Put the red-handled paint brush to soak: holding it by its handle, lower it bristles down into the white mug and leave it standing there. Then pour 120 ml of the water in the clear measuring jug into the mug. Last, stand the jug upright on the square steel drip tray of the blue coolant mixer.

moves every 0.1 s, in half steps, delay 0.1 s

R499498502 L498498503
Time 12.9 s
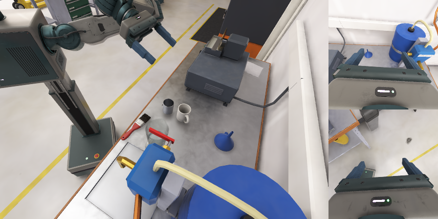C552 R274602286525587457417496444110e187552364 L504562352576544453448499415110e487574458

R498494503 L498492503e500494500
R498480503e500482500 L498480503e500482500
R498462503e500464500 L500462503e500462500
R499444502e506438505 L499444502e491428511
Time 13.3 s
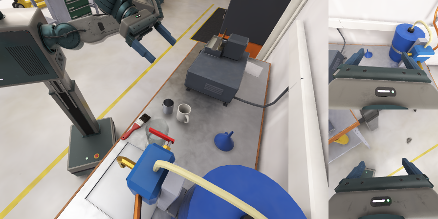C552 R273600286525587457417496444110e187552363 L504561353576544453448499415110e487573458

R499432502e508424509 L500432503e482400519
R499434504e507428508 L498432503e484406518
R498438503e505434504 L498436503e490422510
R498442503e500444500 L498442503e500444500
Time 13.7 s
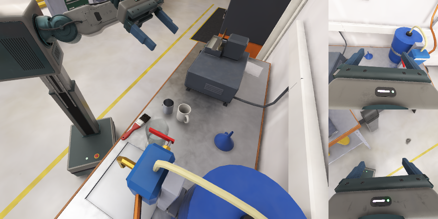C552 R273590286525587457417496444110e188541365 L504550353576544453448499415110e485559460

R500450500e497454495 L499450502e510466490
R500462500e493472489 L499462502e520502478
L499480502e518514481
hold
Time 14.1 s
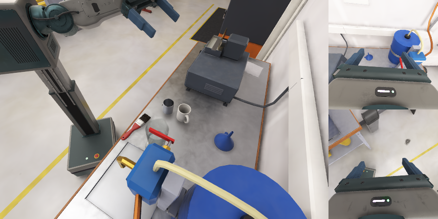C552 R273582286525587457417496444110e188532364 L504543353576544453448499415110e486552459

hold
hold
hold
L498498503
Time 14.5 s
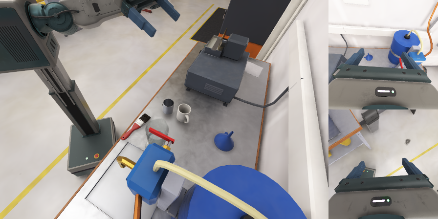C552 R274582286525587457417496444110e187532364 L504543352576544453448499415110e488554458

L500508497498500503500
L498530486496498512500
L498560470493498522500
L495594458490494535500
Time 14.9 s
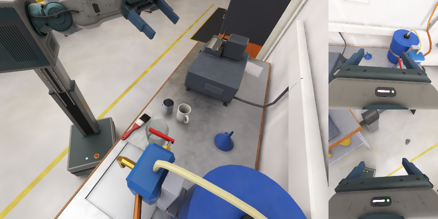C552 R273582286525587457417496444110e187532364 L504545351575546452448496415110e488555456

L487628449487492546500
L479660445484486556500e523568455
L470688448484478566500e522592453
L459712455485470574500e516602457
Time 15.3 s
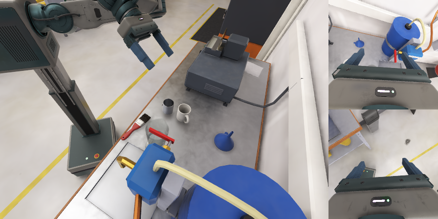C552 R273582286525587457417496444110e187532364 L502567342563561452457477413110e491562451

L446730468487462581500e508614463
L432742482492456585500e501624476
L419746502496448586500
L409740522502440585500
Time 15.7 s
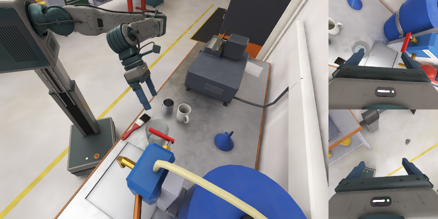C552 R274582286525587457417496444110e187532364 L495601336543579457487458410110e493580445

L399728540507436582500
L397710554511434577500
L398686562515436568500
L402660566517440559500
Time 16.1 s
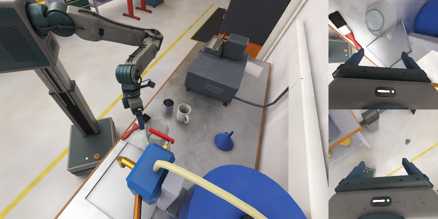C552 R274582286525587457417496444110e187532364 L477645342511595470544469416110e489602445

L412632563517446549500
L427604557517454539500
L443574547515464530500
L461546533510476520500
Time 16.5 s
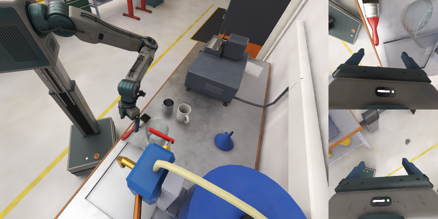C552 R273582286525587457417496444110e187532364 L464666351493598479571490430110e481616451

L478522518
L491508508
hold
hold
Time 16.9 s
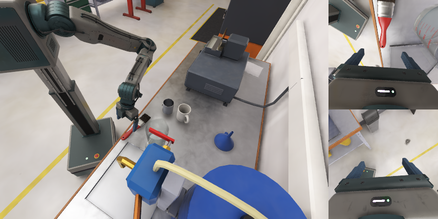C552 R273582286525587457417496444110e187532364 L459672354486597482579500438110e479619454

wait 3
L499496504
L499494504
hold
hold
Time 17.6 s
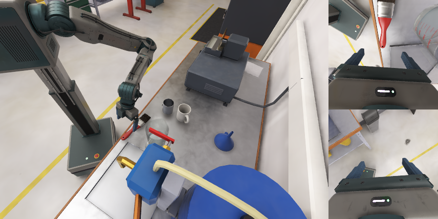C552 R273582286525587457417496444110e187532364 L459672355486597482579500438110e479618454

hold
L499508502500500500476
L497520498500500500460
L494546495500500500460
L490568490500500500460
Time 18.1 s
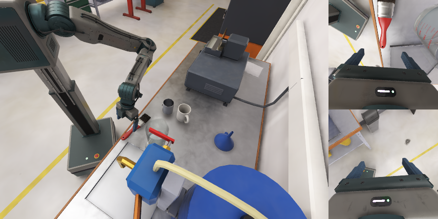C552 R273582286525587457417496444110e187532364 L459673355486597482579500438110e478620454

L486586489500498500467
L484588488
L486572492
L491548495
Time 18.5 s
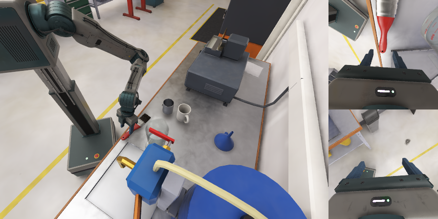C552 R273582286525587457417496444110e187532364 L457686353486597482579500439057e466638453

L496524499
hold
hold
hold
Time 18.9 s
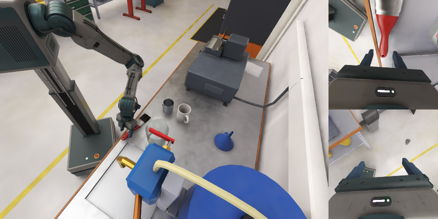C552 R273582286525587457417496444110e187532364 L456693352486597482579500439057e459645452

L499502502500500500493
L498508499500500500492
L497518498
L495524496
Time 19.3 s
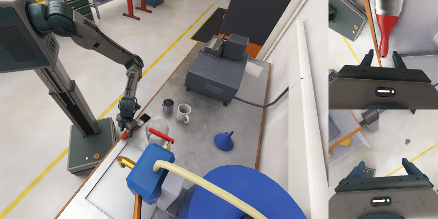C552 R273582286525587457417496444110e187532364 L456694351486597482579500439049e459645451

L495524496
L496518499
hold
hold
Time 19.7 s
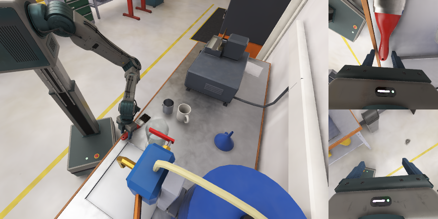C552 R273582286525587457417496444110e187532364 L455698351486597482579500439049e455649450

hold
L500498503500500500460
L502498501500500500460
L502498501500500500460
hold
L499498502500500500464
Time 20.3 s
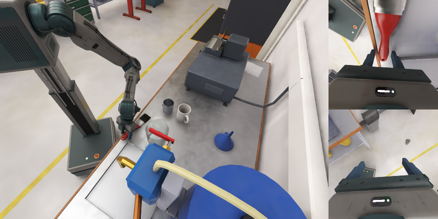C552 R273582286525587457417496444110e187532364 L455698351486597482579500439037e455649450

hold
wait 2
L500492503
L500484503
L503466502
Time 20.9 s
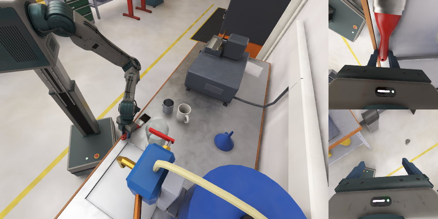C552 R273582286525587457417496444110e187532364 L455698351486597482579500439030e455649450

L506450505500498497500
L516440512502494491500
L525438523505490484500
L541446532509486476500
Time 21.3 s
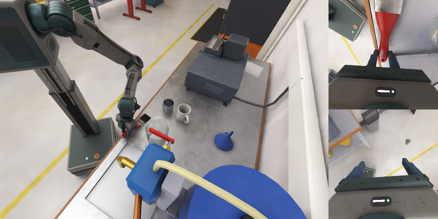C552 R273582286525587457417496444110e187532364 L456692351487598482579499439031e460645451

L553454539509480469500
L563460542508478463500
L565460544505476461500
L565456541502476458500
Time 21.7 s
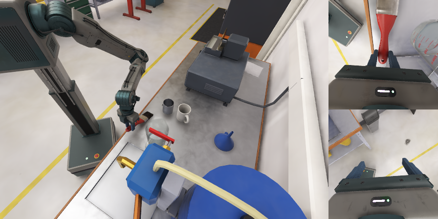C552 R273582286525587457417496444110e187532364 L464683357505599486584489448031e467635454

L563452537499474459500
L561448533497474459500
L559444529494474459500
L555442523491476460500
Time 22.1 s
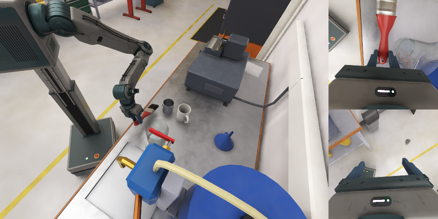C552 R273582286525587457417496444110e187532364 L475676363530595489586469460030e474624458

L554440519487476459500
L552440515484476459500
L549438513481476462500
L545436510478478463500
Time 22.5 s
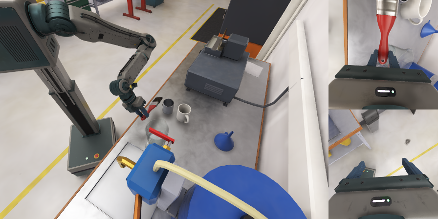C552 R273582286525587457417496444110e187532364 L484666366552585489581447475030e479615459

L543436506477478464500
L543438503473478466500
L542440502472478468500
L540442501469480468500
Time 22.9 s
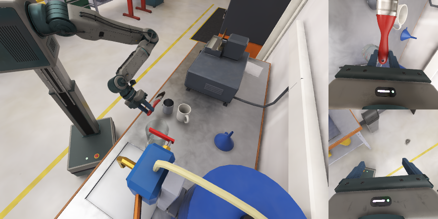C552 R273582286525587457417496444110e187532364 L492656367570570487570429493030e482608459

L537444501468480470500
L537444501467482471500
L539446503465480473500
L539448503464482472500
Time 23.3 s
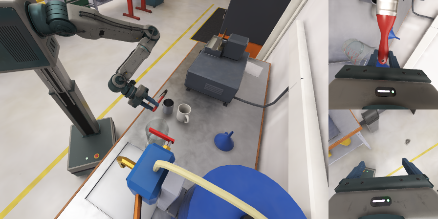C552 R273582286525587457417496444110e187532364 L498647367583554485556419515030e484603459

L539452503463482473500
L538452504463482473500
L538454507463482476500
L538456510463482476500
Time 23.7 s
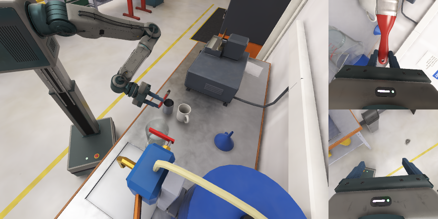C552 R273582286525587457417496444110e187532364 L505639367591537484540417538030e485600459

L540458511461484475500
L539462513460484476500
L537464514460484476500
L538466517462484477500
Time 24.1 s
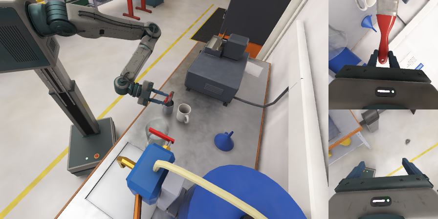C552 R273582286525587457417496444110e187532364 L512633368597521487524423559030e485600459

L538466520461484475500
L538468523461484475500
L536472526461484475500
L535474527461486475500
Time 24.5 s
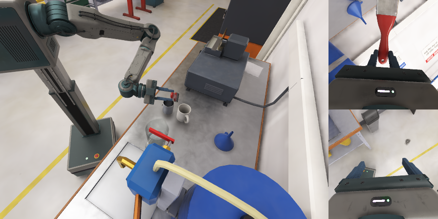C552 R273582286525587457417496444110e187532364 L518627370600505493508437577030e484603459

L535476530463486473500
L534478532463486473500
L531482535463488473500
L530484536462488470500
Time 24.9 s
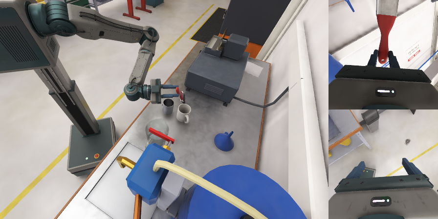C552 R274582286525587457417496444110e187532364 L525624375599490502493455589030e482607460

L527486537462490470500
L525490540464490469500
L522492540466492468500
L519496538469492471500
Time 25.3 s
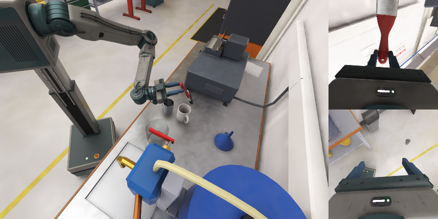C552 R274582286525587457417496444110e187532364 L530622381596475513482478596030e479612461

L512496533474494475500
L509498525481496482500
L505498517487498487500
hold
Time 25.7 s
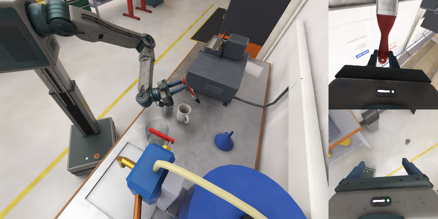C552 R274582286525587457417496444110e187532364 L532622386591464521476495597030e477617461

hold
L498496503
hold
hold
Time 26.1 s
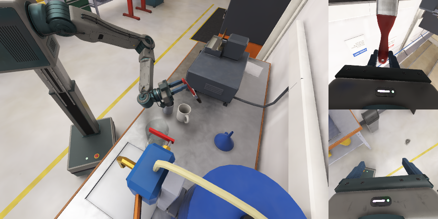C552 R274582286525587457417496444110e187532364 L533622387589461523475500597030e476618461

hold
L493500499
L484504498500498500500
L468514492499496502500
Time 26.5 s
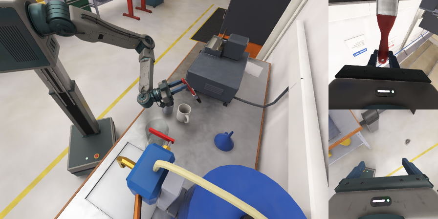C552 R274582286525587457417496444110e187532364 L533622387589461523475500597030e476618461

L453524486499494502500
L438534482498492503500
L433538478496490505500
L445540482495492509500
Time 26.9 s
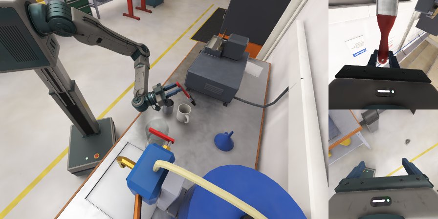C552 R274582286525587457417496444110e187532364 L525627384589463527472500596030e468631459

L466538488493496515500
L502538501493500522500
L529538512491504528500
L550538521490506533500
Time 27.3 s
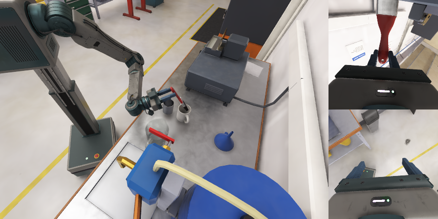C552 R273582285525587457417496444110e187532364 L520633382591473530469501595030e460643455

L558538523490506535500
L558534523489504537500
L555532521489500537500
L549526518490494535500
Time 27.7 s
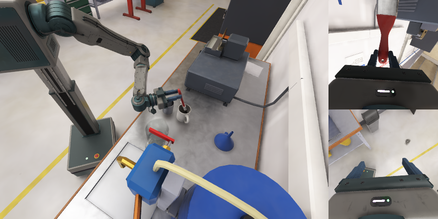C552 R274582286525587457417496444110e187532364 L530640386596493528472501596030e469631459

L546524516491488534500
L546520516490486533500
L545520517489484530500
L540518517489484530500
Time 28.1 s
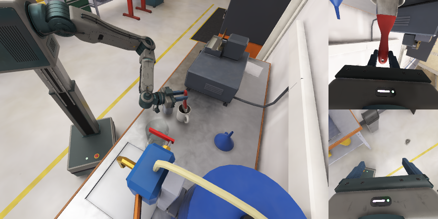C552 R273582286525587457417496444110e187532364 L538645388593514533466501594030e477619458

L538516517489484527500
L530512516489484524500
L525510517488484521500
L519508518490482520500
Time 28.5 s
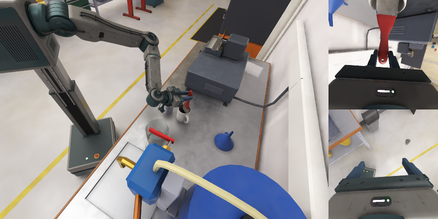C552 R274582286525587457417496444110e187532364 L544648391586530541457501590030e482611455

L516508518490482520500
L516506518491482518500
L516506518489484517500
L516506518489484517500
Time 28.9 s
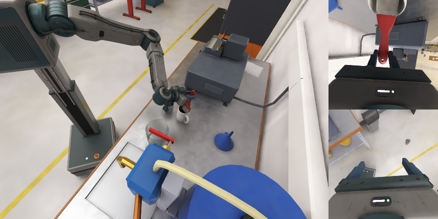C552 R274582286525587457417496444110e187532364 L548650393578542547448500585030e485606454

L516506518489484517500
L514506518489484517500
L512504514490486515500
L509502512493488512500
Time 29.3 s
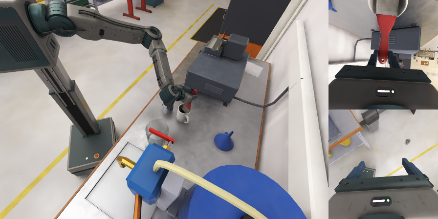C552 R274582286525587457417496444110e187532364 L550651396570551551441500581030e487602452

hold
L501500506498496503500
hold
hold
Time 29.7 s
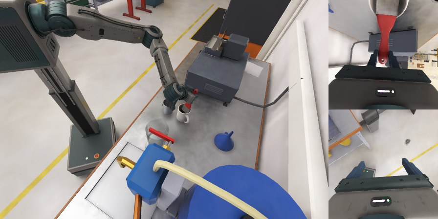C552 R274582286525587457417496444110e187532364 L552652397564556552437499578030e487601451

hold
L500496503500500500522
hold
hold
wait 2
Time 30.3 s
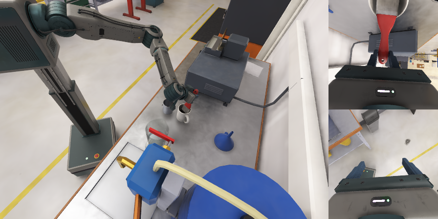C552 R274582286525587457417496444110e187532364 L552652397563557552437499578031e487600451

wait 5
L496498502
hold
hold
hold
L493496499
L487494494
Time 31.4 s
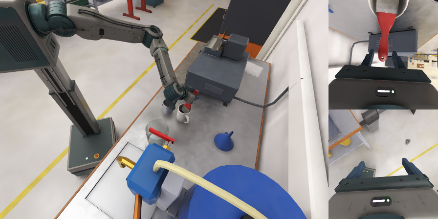C552 R274582286525587457417496444110e187532364 L552652397564557552437499578052e487600452

L476490486503502500500
L466488478504506501500
L460490476512512501500
L462492480516518502500
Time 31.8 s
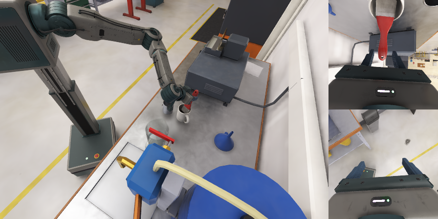C552 R274582286525587457417496444110e187532364 L548651394564556552438498579052e487603451

L464498487525526504500
L471500492529532505500
L472504496532534505500
L474506497533534506500
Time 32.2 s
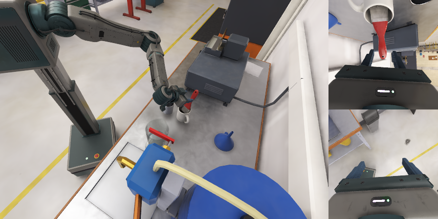C552 R274582286525587457417496444110e187532364 L542651392571551549451485586052e485608452

L474506497533534506500
L472506496533534506500
L471504495533534506500
L471504495533532506500
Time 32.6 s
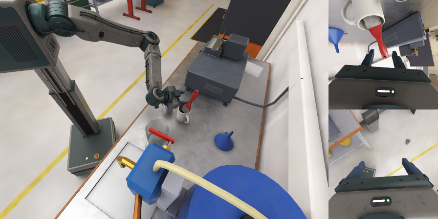C552 R274582286525587457417496444110e187532364 L539652391577545544467468589052e483609454

L468504495533532506500
L467506494535532504500
L467506494536532506500
L465506493536532506500
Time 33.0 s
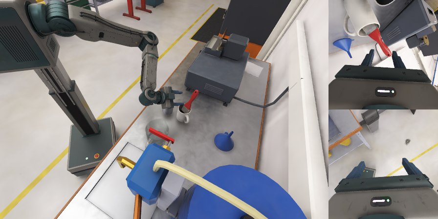C552 R274582286525587457417496444110e187532364 L533654389585539536488448584052e481611457

L465506493536532506500
L463506492536532506500
L461508492536530506500
L461508492536530506500
